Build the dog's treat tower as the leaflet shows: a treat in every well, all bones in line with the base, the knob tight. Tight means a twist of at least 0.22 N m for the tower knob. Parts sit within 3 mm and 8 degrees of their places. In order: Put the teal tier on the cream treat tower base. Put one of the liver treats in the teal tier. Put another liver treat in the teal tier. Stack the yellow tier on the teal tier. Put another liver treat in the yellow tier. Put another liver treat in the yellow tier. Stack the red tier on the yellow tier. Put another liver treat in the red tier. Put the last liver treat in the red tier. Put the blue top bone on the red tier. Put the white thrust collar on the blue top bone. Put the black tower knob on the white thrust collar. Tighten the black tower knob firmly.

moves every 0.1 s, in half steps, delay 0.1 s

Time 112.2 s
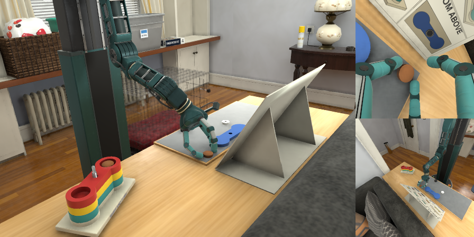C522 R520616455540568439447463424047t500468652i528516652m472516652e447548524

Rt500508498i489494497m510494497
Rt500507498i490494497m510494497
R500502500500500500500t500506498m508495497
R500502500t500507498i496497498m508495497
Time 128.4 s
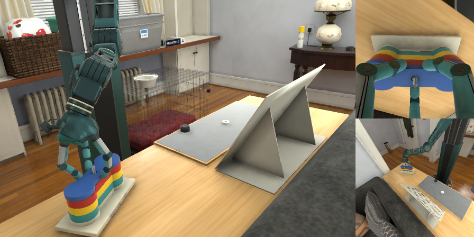C522 R440599404505600497570499571044t500475650i521512649m463521652e443532484

Rt500510496i489493495
Rt500503498i496497498m518490495
Rt500489502i509505502m506496499
Rt500480502i518510503m498501500
Rt500479502i519511503m497502500
Ri515509501m496502500
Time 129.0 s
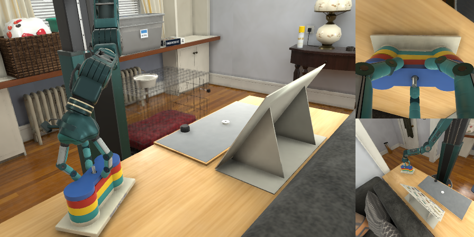C522 R440599404505600497570498571057t500465652i528516651m463521652e443532484

Rt500496500i506503500
Rm499500500
R500496500i499499500
R501474502499502498500
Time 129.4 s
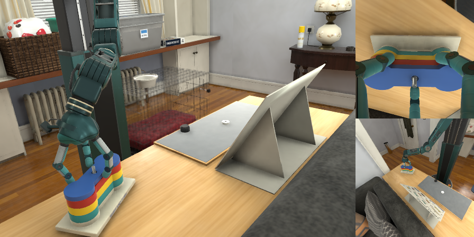C522 R440599404505600497570498571078t500453652i541524652m459523652e443532484

R503448507500506494500
R515442526499520481500
R530454548497536467500
R544470566497544456500
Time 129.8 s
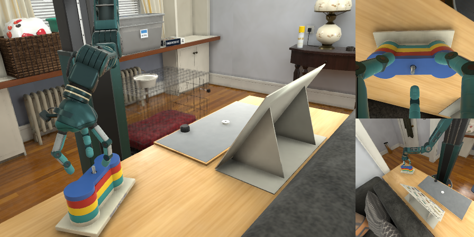C522 R441591406511599495575495566077t500453652i540523653m460523652e443535487

R552480574498548453500t500503500i498499500m502499500
R560490579500548452500t500508500i493496500m507496500
R569496584502548452500t500512500i490494500m510494500
R577504590503548454500t500512500i489494500m510494500
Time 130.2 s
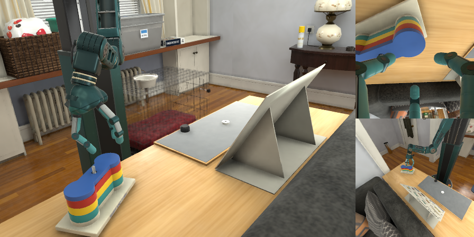C522 R453585421539591484587469538071t500457652i538522653m462522653e441542501

R584512591502548456500t500504500i496498500m504498500
R590520593503546460500t500505499i493496498m507496498
R591526592505544464500t500502500i498499500m502499500
R591530591509542468500t500504500i497498500m504498500
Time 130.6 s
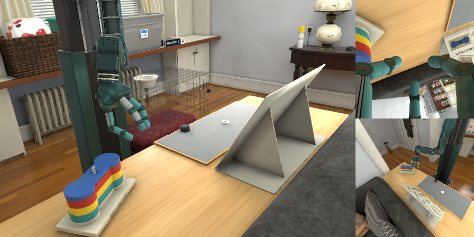C522 R471587440557575467581442508050t500467652i529517652m471517652e441548523

R590532589512540471500t500504499i495497499m505497499
R590530589516540476500t500511496i486492495m513492495
R591526591521542483500t500501500i499499500m501499500
R591522592526544489500t500497502i504502502m497502502
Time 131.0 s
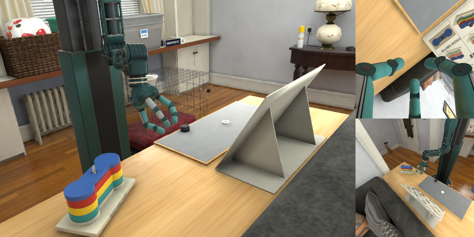C522 R490593458559566454566428480035t500474651i522512651m478513650e436549539

R590520593528544495500
R590520595530544501500
R589522598534544504500
R587524597537544507500
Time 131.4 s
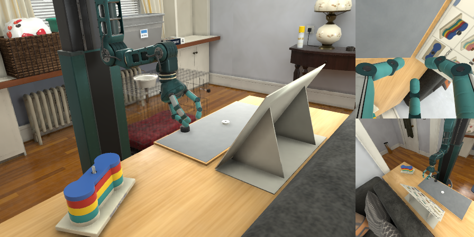C522 R509597478545573449550432447041t500471653i525514652m475514652e437549535

R584528595541544509500
R582528592544544512500
R581526588546546512500
R574520582548546513500
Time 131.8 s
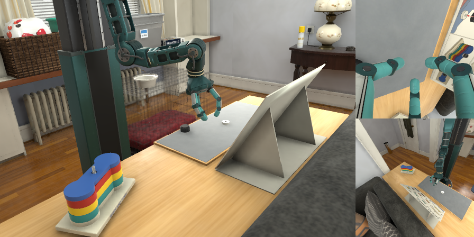C522 R526603498524588460531454417041t500471653i525515652m475514652e455547528

R567516574548544513500
R557510561544540512500
R547508548537536511500
R532512532527528508500
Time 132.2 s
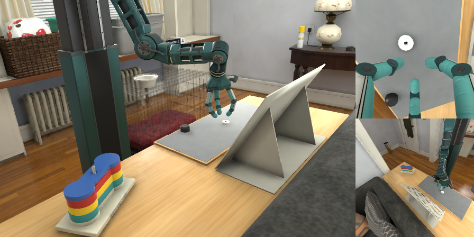C522 R539608515505599486503486401041t500471653i525515652m475514652e473541524

R521514520519518503500
R512510508509508501500
hold
hold
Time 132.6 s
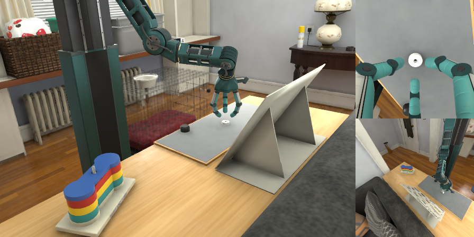C522 R544610521500600499489499401041t500471653i525515652m475514652e480537522

hold
R499522498
R501542497502500499500
R499542498
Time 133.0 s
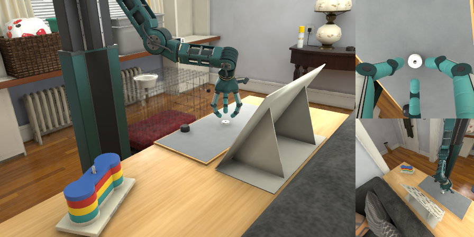C522 R544612520500600500489500401041t500471653i525515652m475514652e481537521

R501530497
R500516500
hold
hold
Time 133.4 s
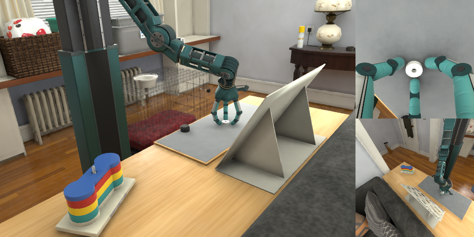C522 R544618520500600500489500401041t500471653i525514652m475514652e484535520

Rt500503500i498499500m502499500
Rt500509500i493496500m507496500
Rt500513500i490494500m510494500
Rt500506500i495497500m505497500
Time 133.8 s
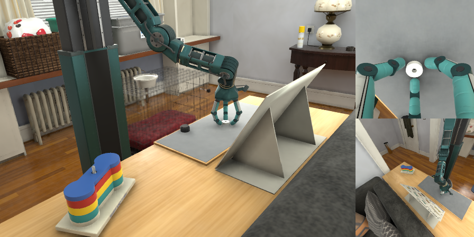C522 R544618520500600500489500401036t500474653i523513652m477513652e484535520

Rt500504498i494497498m506497498
Rt500507496i490494495m510494495
Rt500509495i488493493m512493493
Ri489494494m512493494
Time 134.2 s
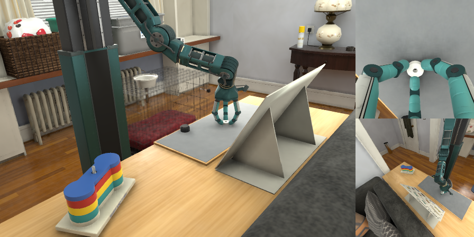C522 R544618520500600500489500401024t500480652i518510652m482511652e484535520

hold
Rt500508497m511494495
hold
R500496500
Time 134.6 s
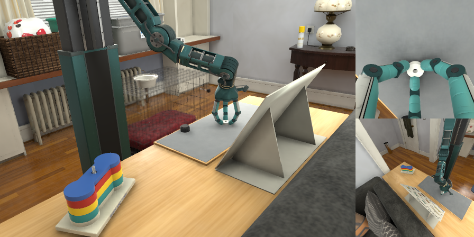C522 R544619520500600500489500401023t500481652i518510652m482510652e484535520

R499476498500502500500
R496452491500504500500
R475442465500514500500
R455444436500528500500
